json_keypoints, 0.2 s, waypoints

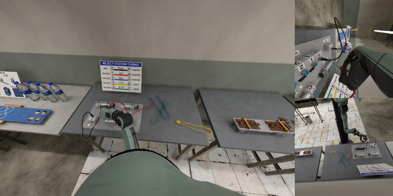R 591 138 190, 83 -6 -56, 13 99 9, 0, tips 23 43 128, 25 67 131, 8 54 76, -14 52 67. Base. Head -15 48. Camera 106 -20 799, 65 -17 -74, -26 -97 0
{"arm": {"points": [491.5, 145.6, 256.8, 589.8, 128.6, 189.3, 592.3, 148.4, 191.0], "thumb": [22.9, 43.0, 128.0], "index": [25.4, 66.7, 130.9], "middle": [8.2, 54.0, 75.8], "ring": [-13.9, 51.9, 66.7]}, "base": [0.0, 0.0, 0.000], "head": [-0.258, 0.836]}

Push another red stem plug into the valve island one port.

{"arm": {"points": [493.1, 134.0, 234.6, 595.2, 138.4, 171.0, 593.0, 158.3, 172.0], "thumb": [25.7, 65.4, 114.4], "index": [29.1, 44.6, 114.9], "middle": [8.2, 53.8, 74.9], "ring": [-13.9, 52.3, 66.6]}, "head": [-0.253, 0.837]}
